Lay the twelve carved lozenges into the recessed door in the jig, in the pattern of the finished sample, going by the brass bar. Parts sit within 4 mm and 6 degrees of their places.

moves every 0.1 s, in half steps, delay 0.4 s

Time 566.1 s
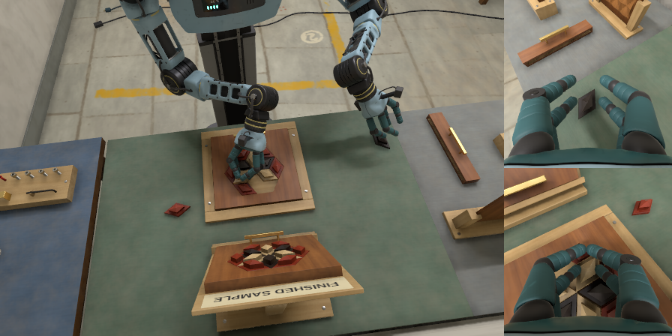C561 R487695353472570435408500540000t519490628i519506627m481518631r481482631e439673429 L597690387565569468456501410032t519524631i519476631m481476631r481525631e586656476

hold
hold
hold
hold
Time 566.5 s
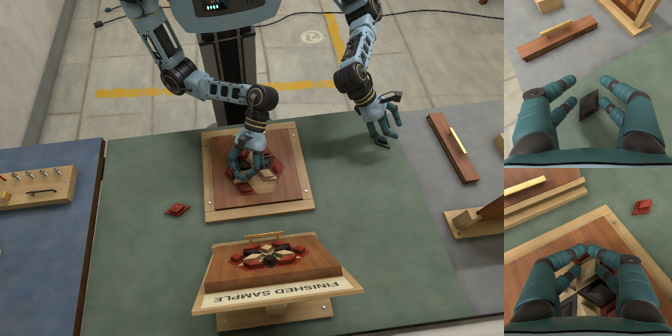C561 R486695353471570435408500540000t519490628i519506627m481518631r481482631e439673429 L598694387566569470458501409032t519524631i519476631m481476631r481525631e584658477

R497498502 L496498501
R496498501
L496498501
hold
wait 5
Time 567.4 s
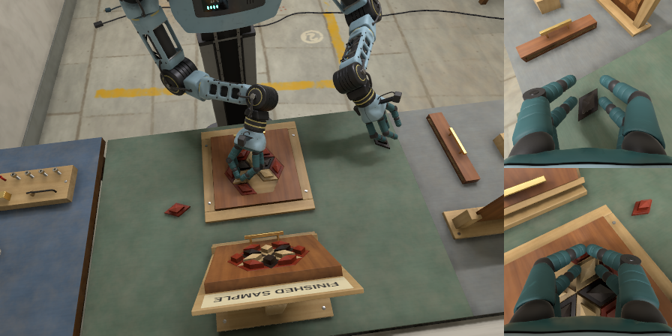C561 R486695353471570435408500540000t519490628i519506627m481518631r481482631e439673429 L597694387566569470458501409032t519524631i519476631m481476631r481525631e583658477

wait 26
R498500507490500500500e500504517 L498510501e488512504
R497502510482500499500e496508532 L497522500498502501500e474522509
R498506511479498498500e492510533 L498532501e464530511
R499506508479498498500 L497536502e459532512
R498506507 L497530502500500500500e461528508
R497506502 L498524501t500494500i500505500m500505500r500494500e468522506
R498504504 L498514501e474518504
L498508501t500494500i500505500m500505500r500494500e478514504
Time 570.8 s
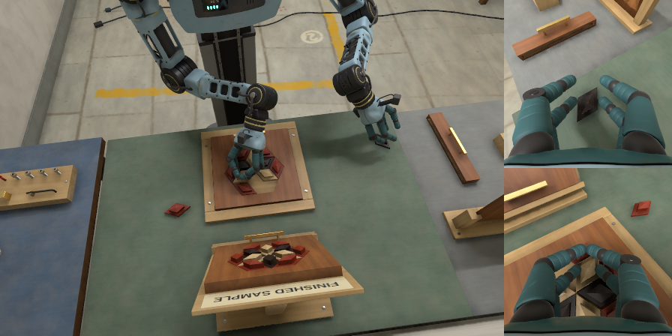C561 R486695354472566430408503540000t519490628i519506627m481518631r481482631e438674433 L597697387565569469457500410032t519524631i519476631m481476631r481525631e581661478

Lt500495500i500505500m500505500r500494500e484510502
R498500501503502500500 Li500505500m500505500
R499502498508502501500 Lt500497499i500504499m500504499r500495499
R499504496516500501500e509496481 L498502501t500495498i500507497m500509497r500490496
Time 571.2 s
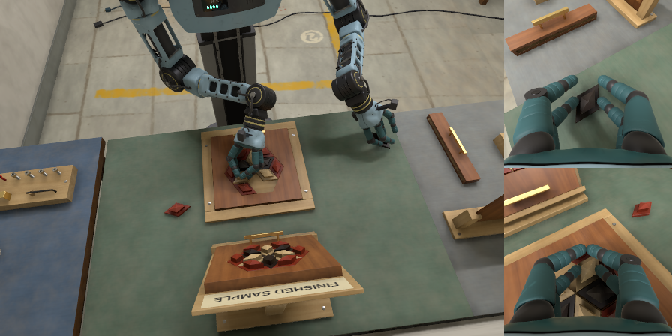C561 R486696355472561426408506539000t519490628i519506627m481518631r481482631e436674435 L597701387565570469457500410024t519520631i519479631m481479631r481521631e575665479

R499506496518500501500 Lt500500499i500501500m500505499r500496499
R499506496518500501500e504494472 Lt500501501r500496500
L498496501m500506499r500495499
L498488501t500497501i500503501m500502500r500498500e490506500
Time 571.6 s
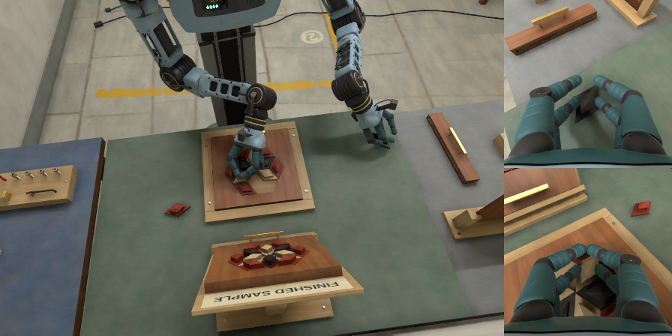C561 R486697355472562427408505540000t519490628i519506627m481518631r481482631e437674435 L597701387565569469457500410014t519515631i519484631m481481632r481518632e573666479

L498476501t500495500i500504500m500501499r500499499e480512500
L497466502t500494500i500505500m500501499e472516498
L497460502t500494500i500505500e472516496
L497462502t500495500i500505500e476514495
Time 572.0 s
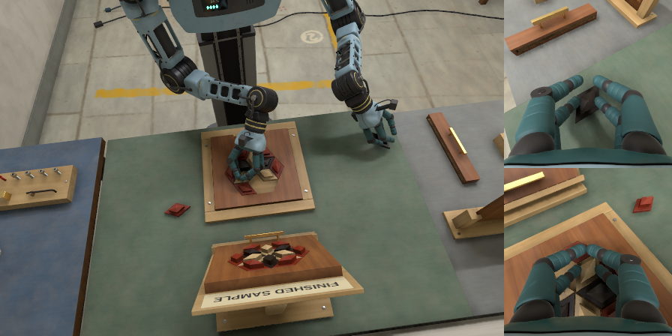C561 R486698354471568433408501540000t519490628i519506627m481518631r481482631e438673431 L597701387565570469457500410013t519514631i519486631m481482632r481518632e573666479

L498472501t500496500i500505500m500501500
Lt500498499i500502499m500503499r500496499
L498492501t500495497i500506496m500508497r500491497
Lt500497498i500504497m500506498r500494498
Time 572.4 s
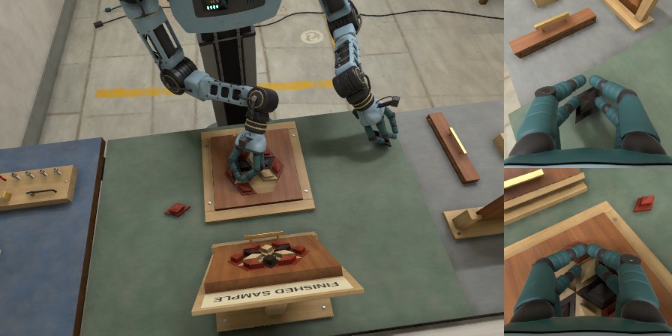C561 R486698354471569434408500540000t519490628i519506627m481518631r481482631e438673430 L597697387565570469457500410001t519508631i519490631m481481631r481518631e570668479

Li500504498
hold
hold
hold
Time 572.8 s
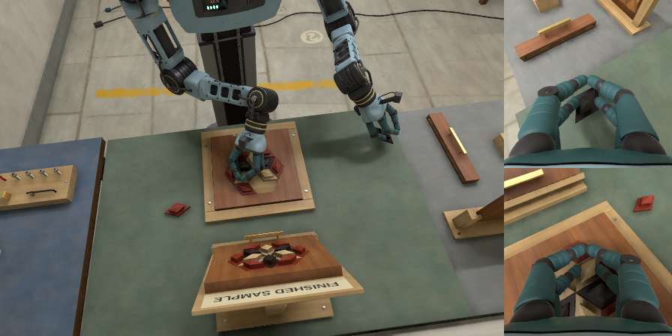C561 R487698354471569434408500540000t519490628i519506627m481518631r481482631e438673430 L597694387565570469457500410000t519505631i519492631m481481631r481518631e568669479

hold
hold
hold
hold
Lt500498499
hold
hold
hold
hold
Lt500498499
Li500503498
hold
hold
Li500503499
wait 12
Rt500499500i500501500m500489496r500511496
R498496501t500495501i500507502m500494498r500505498 Li500504498
Rt500490503i500514504m500502500r500498500 Li500504498
Rt500489502i500515503m500505500r500496500 Li500504499
Ri500511502r500495500 Li500504499
hold
R496500501m500503500r500498500
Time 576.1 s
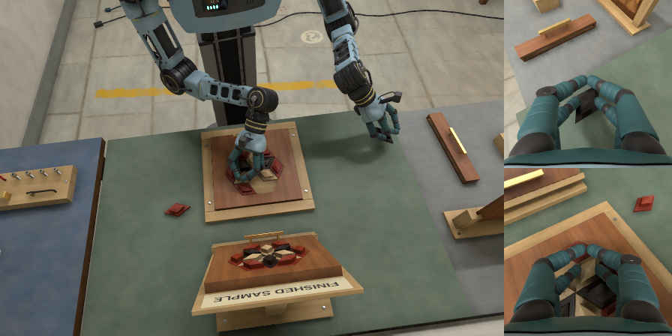C561 R486698354471569434408500540002t519489629i519507628m481518631r481482631e438673430 L597694387565570469457500410000t519505630i519492630m481481631r481518631e568669479

R496498501m500503500 L497494502
R496484501m500504501 L494482499e486506495
R496466501500498500500t500498500i500502500m500506501r500499500 L488466497500502500500e476512488
R492442499500492500500e502500499 L467452489500504500500e472514476
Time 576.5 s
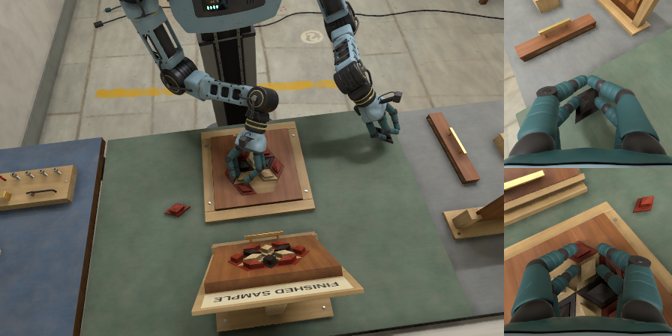C561 R487697354471569434408500540027t519478631i519521631m481521631r481477631e438673430 L597694387565570469457500410000t519505630i519492630m481481631r481518631e568669479

R484428495500484500500m500502500e496504508 L441444481500508500500e470516465
R470432490498472501500m500499500e474508509 L412448470499512498500e450522455
R460446482497462502500 L390458461499516498500
R453464480494456502500 L375474455500516500500e425522448
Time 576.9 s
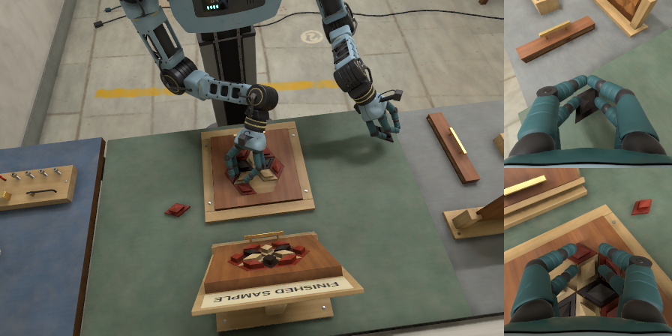C561 R486695354472569434408500539029t519477631i519523631m481524631r481477631e438673430 L596691386565570469457500410000t519505630i519492630m481481631r481518631e566670478

R449478478494452502500 L369484452500518500500e419518450
R449488478496452501500 L366492452500518500500e424514454
R450494479496452501500 L366494452499520498500e430508455
R450496479494452499500 L366498452500520500500e421506459
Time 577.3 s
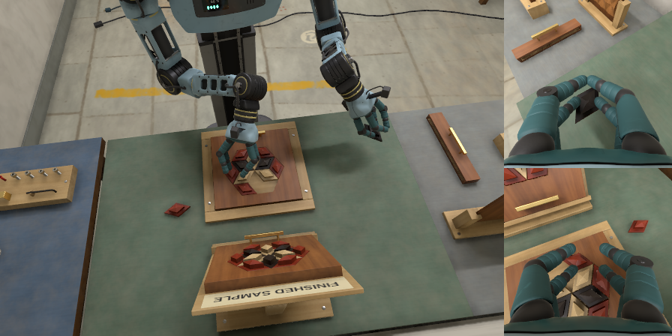C561 R482685352482569430403500525031t519476631i519524631m481525631r481476631e435674431 L583684382563569465451500413000t519505631i519492630m481481631r481518631e560673472

R451498481494450499500 L367498453500520500500e419502460
R450496479494450499500 L367498453500518500500e425496458
R450496479494450499500 L367496453500518500500t500499499i500503498e437492457
R452496478496450498500 L367498453498520501500e443486455
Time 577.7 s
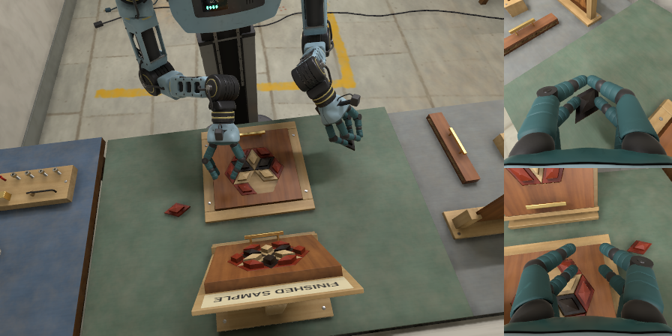C561 R475683348501567426400500499032t519476631i519524631m481524631r481476631e421676432 L562682374559569459443501418000t519505631i519492630m481482631r481517631e548676465

R453498480496450498500 L367498453498520501500e449484453
R453496480496452498500 L367498453498520501500i500503499e468478442
R450498479496452498500 L369498452498520501500e487472428
R450498479495452496500 L374502456498518501500e503466419
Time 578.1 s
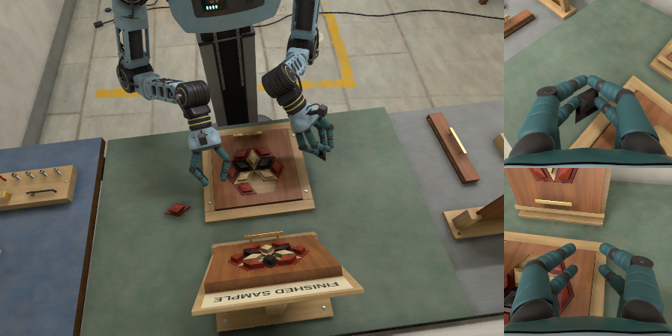C561 R468683345521565427404500472032t519476631i519524631m481524631r481476631e404673432 L541682366555569454435501424000t519506630i519492630m481482631r481517631e536675458

R452498478496450495500 L383506459500518500500e504462418
R451498477496450495500 L397512464501516502500e495462429
R449496478498450497500 L410520469501514502500t500498499e491464440
R448496476498452497500 L430530475500512503500e493470456
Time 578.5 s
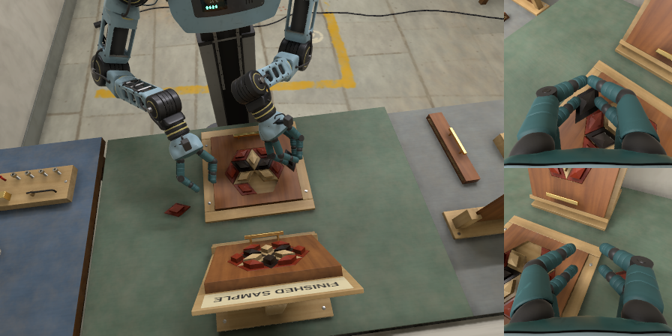C561 R461683341541563434415499447032t519476631i519524631m481524631r481476631e387666430 L519682358550569448428501431000t519506630i519492630m481481631r481518631e529672449

R445498476498454497500 L448542483e493480473
R447502474496454495500 L471548491e496490488
R450508475498454494500 L488548497e502496493
R455514479498454494500 L497540500501502502500e508500497
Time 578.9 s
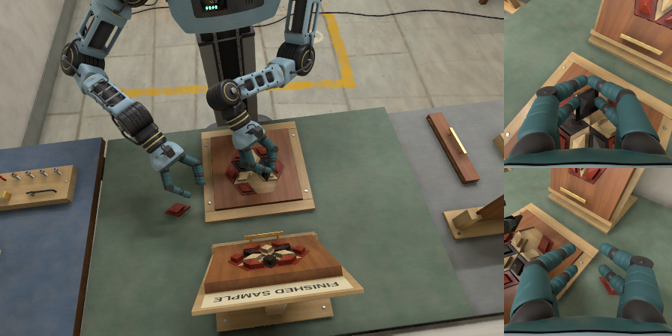C561 R454683338558561447433500426032t519476631i519524631m481524631r481476631e373653427 L502684352547569444422502437000t519506630i519492630m481481631r481517631e528666437

R463522483498458494500 L501530502501502502500e506500498
R471534487496466495500 L502520503
R480544493498476497500 Lt500497499i500504499
R488544497499484498500
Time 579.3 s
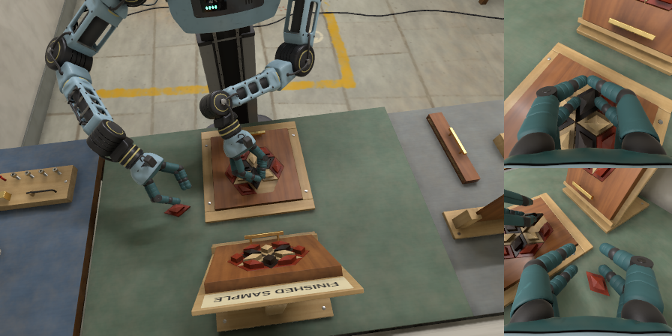C561 R445684334571560463453500412032t519476631i519524631m481524631r481476631e369646422 L497691350545569443421501439000t519506630i519492630m481481631r481518631e527664434

R496536501500492500500 Lt500497500
R500522503 Lt500498500i500503499
Lt500498499
hold
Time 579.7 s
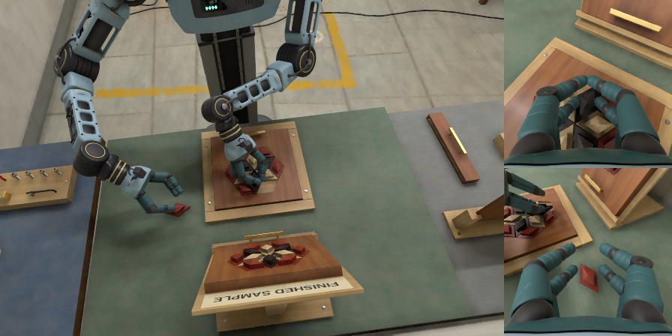C561 R440690332578557475470500405032t519476631i519524631m481524631r481476631e374649419 L497695350544569443420501440000t519505630i519492630m481481631r481518631e528664434

hold
R501500502
hold
hold
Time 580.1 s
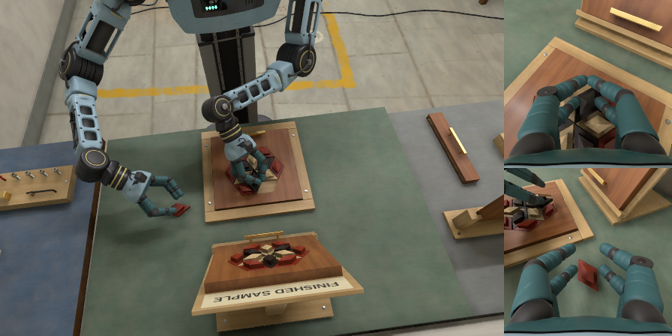C561 R440694332579557477472500404032t519476631i519524631m481524631r481476631e376651418 L497695350544569443420501440000t519505631i519492631m481481631r481518631e528664434

hold
R502498503 L504498502
R505496504 L505498504
hold
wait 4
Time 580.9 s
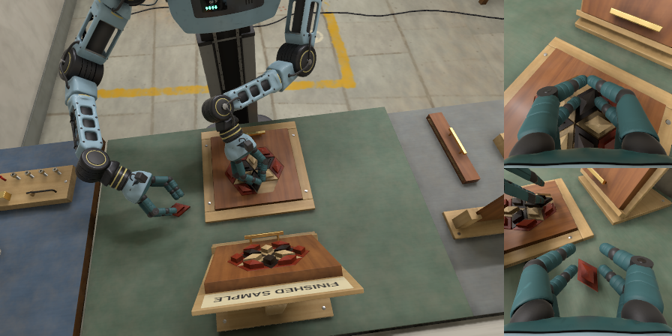C561 R440694332579557477472500404032t519476631i519524631m481524631r481476631e376651418 L497695350544569443420501440000t519505630i519492631m481481631r481518631e529664434

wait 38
R501510502 L502502503496500508500e501510514
R502522503 L505504504492502516500e502520530
R502532503 L506506505490502520500
R502532503 L509506506489500518500e504522536
R502528503 L506506505491500511500
R501522502t500505500i500495500m500495500r500505500 L504506505
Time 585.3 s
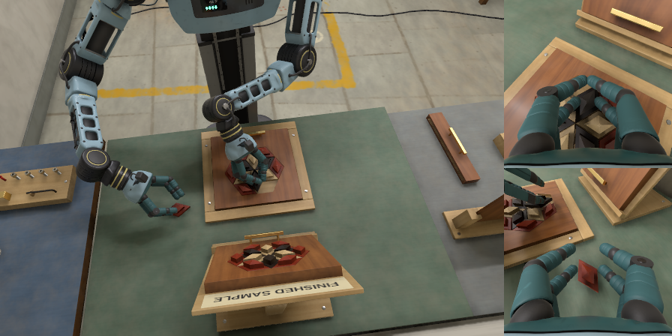C561 R440694332579557477472500404032t519476631i519524631m481524631r481476631e376651418 L497695350543569442420500440000t519505630i519492631m481481631r481518631e529665434

R501514502t500510500 L502504503497500502500
R501508502t500504500m500495500 L502502503
Rt500504500i500496500m500495500r500505500 L502500503500500500500
Rt500503500i500496500m500495500r500505500 L502500503500500497500
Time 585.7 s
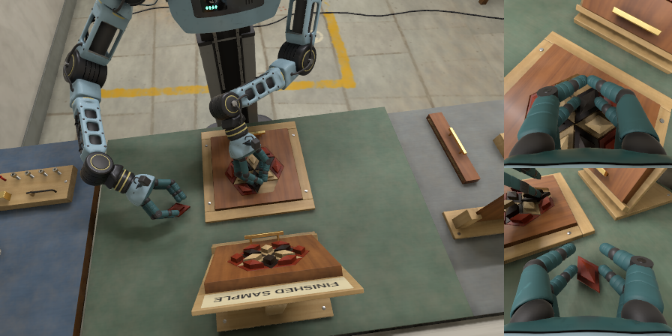C561 R441699332579557477472500404032t519476631i519524631m481524631r481476631e378653418 L498696350536570439420489441000t519505630i519492631m481481631r481518631e530668440

Rt500500501i500499500m500499500r500501500 L500502503505500494500
Rt500502499i500495498m500494498r500506498 L497504500509500489500e491486477
Rt500505498i500491497m500489496r500511496 L496506498511500485500
Rt500506497i500490496m500487495r500513495 L497504500511500485500e494480468
